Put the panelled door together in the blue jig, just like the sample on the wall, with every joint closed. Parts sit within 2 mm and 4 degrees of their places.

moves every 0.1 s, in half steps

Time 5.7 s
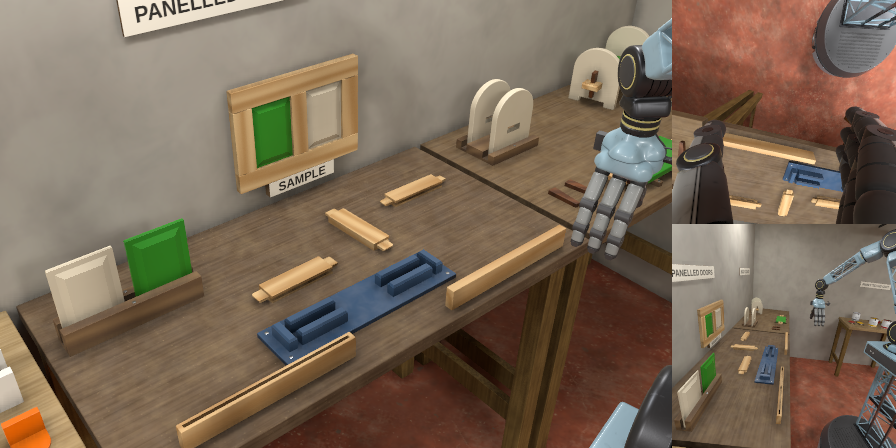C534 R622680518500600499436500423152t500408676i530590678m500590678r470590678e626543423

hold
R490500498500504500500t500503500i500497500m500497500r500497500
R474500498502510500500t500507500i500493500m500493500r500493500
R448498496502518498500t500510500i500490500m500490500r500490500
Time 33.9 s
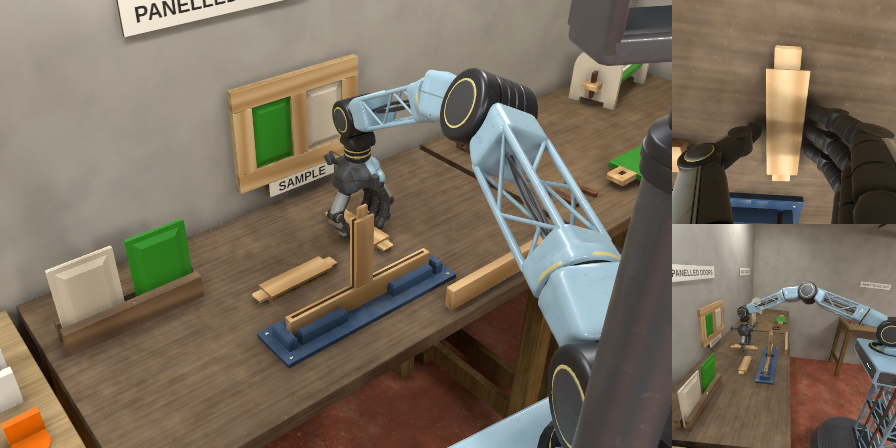C534 R509738601501600500575499566058t500458676i530540678m500540678r470540678e558622506

R500506500t500511500i500489500m500489500r500489500
Rt500502500i500499500m500499500r500499500
Rt500509498i500497499m500497499r500497499
Rt500517495i500494498m500494498r500493498
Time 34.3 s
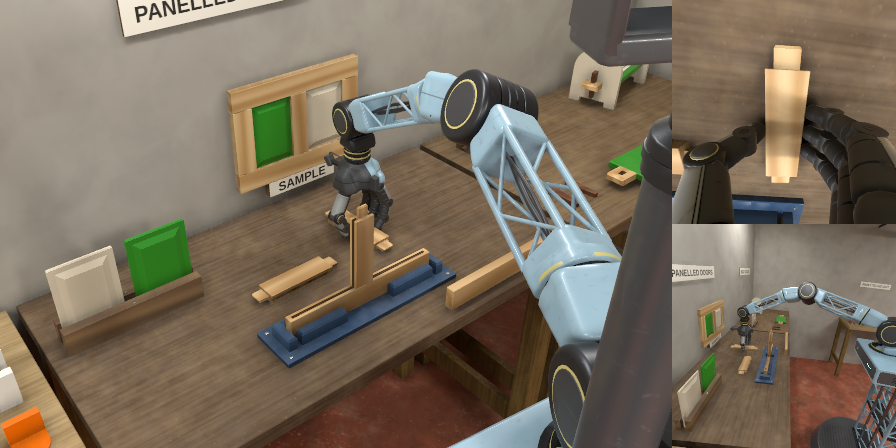C534 R509738601501600501575499566047t500465676i530535678m500535677r470535678e558623506

Rt500523493i500489498m500489498r500489498
Ri500489498m500489498r500489498
R500498500t500522493i500486497m500486497r500486497
R496490498502500502500
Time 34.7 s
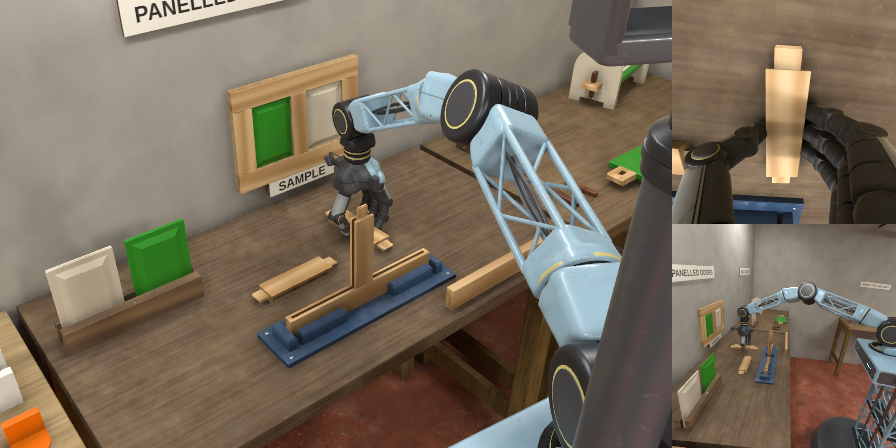C534 R509738601501600501575498566044t500466675i530534678m500534677r470534678e558623506

R490478496502500504500
R476458492504500512500
R458446488508500520500
R438440481512500526500
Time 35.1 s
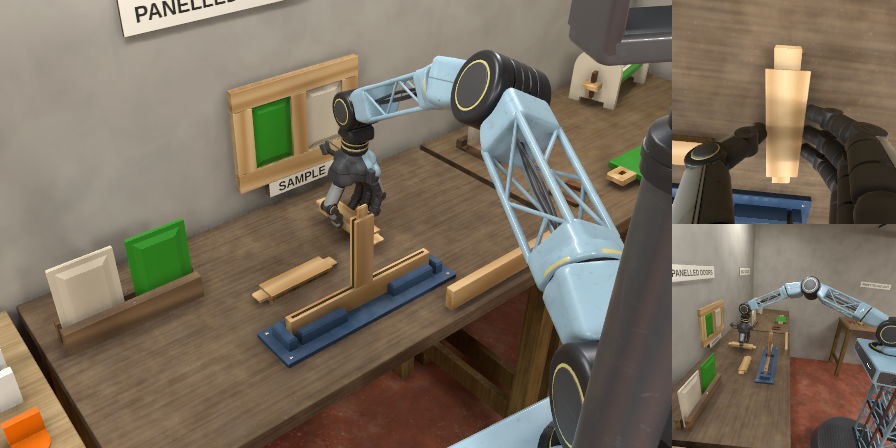C534 R503730599491599505575503566044t500466675i530534677m500534677r470534678e561615505

R422440475514500532500
R412442473516498534500e544440482
R410444469518498536500
R408448465520496534500
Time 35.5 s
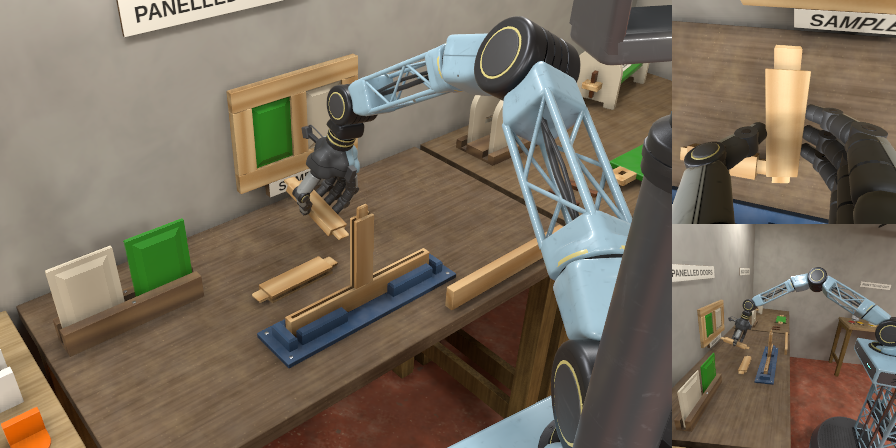C534 R484718594468593517572512568044t500466675i530534678m500534677r470534678e568601500

R406452461522496534500
R408458457522498534500
R414462453524498532500
R422466447526498528500
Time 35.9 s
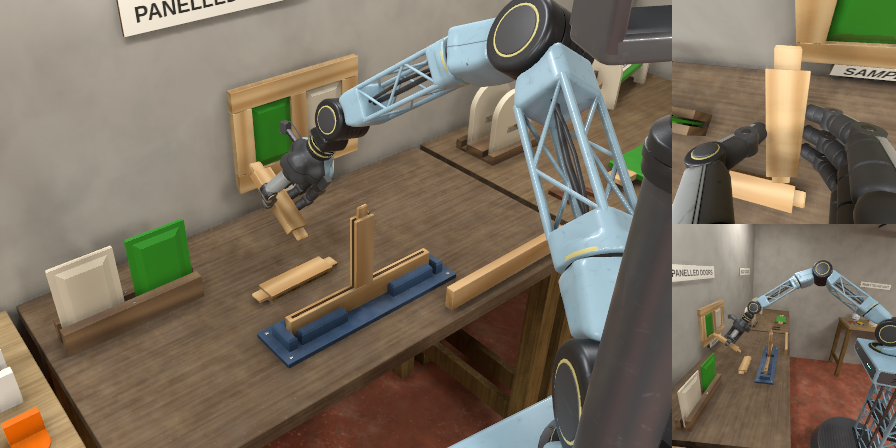C534 R465709585449580531568516572044t500466675i530534678m500534677r470534678e571592496

R429472443526498528500
R441476439526500526500
R453482436526500524500
R461484430526502522500e450454464
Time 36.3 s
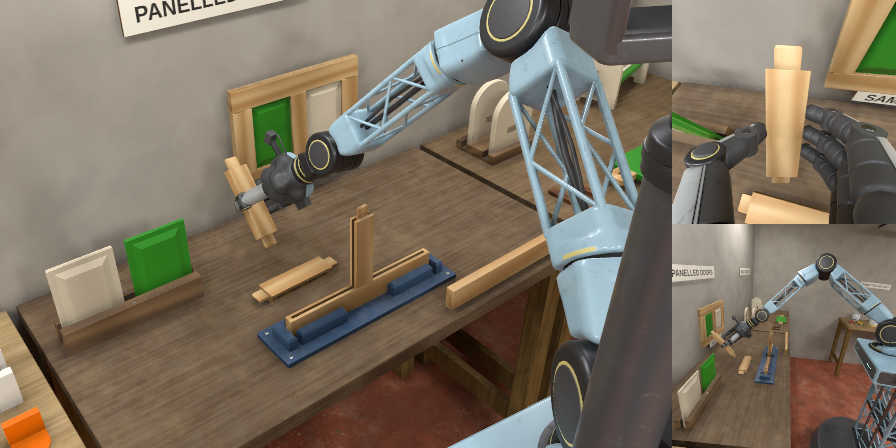C534 R452704572436562545565513575044t500466675i530534677m500534677r470534678e567583491

R473488428526504520500
R485488426526504518500
R497490424524506518500
R509494420524508516500
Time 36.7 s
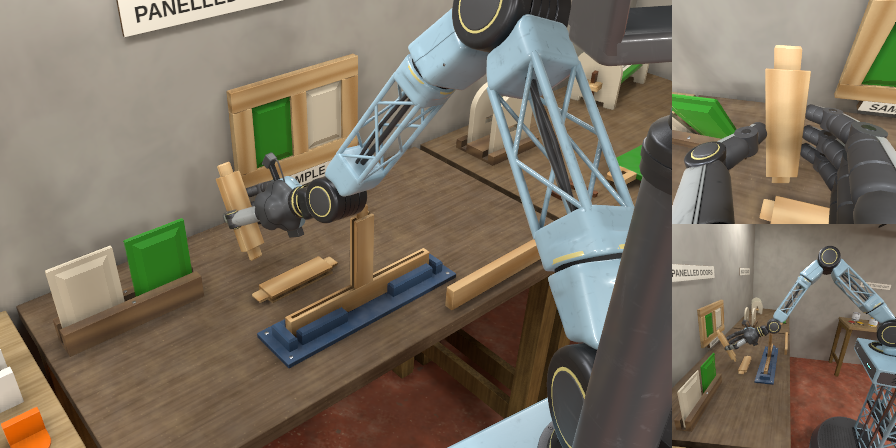C534 R450701558431547555566509574044t500466675i530534677m500534677r470534678e556575483

R519496416524508516500
R529496414524510516500
R539498412524510516500
R547500410522510514500
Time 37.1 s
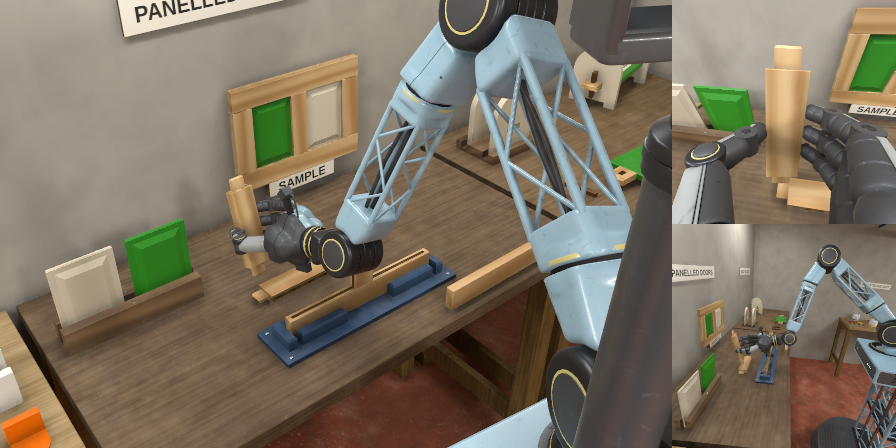C534 R457700538431526568571504571044t500466675i530534677m500534677r470534678e551574482

R553500408520512514500e480526514
R561500407520512516500e478536520
R565502409520512516500
R567502413518512514500
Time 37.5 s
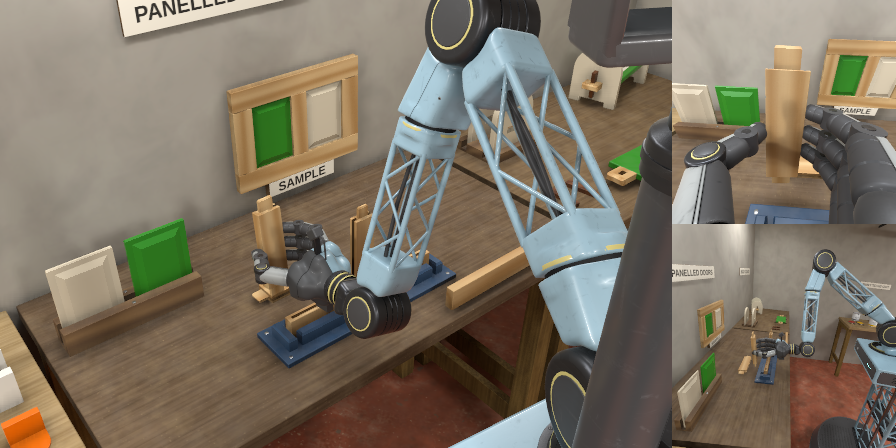C534 R470699519436510576576502565044t500466675i530534677m500534677r470534678e547580485

R565502419516510512500
R549502438512508510500
R532502460508506508500
R514502482
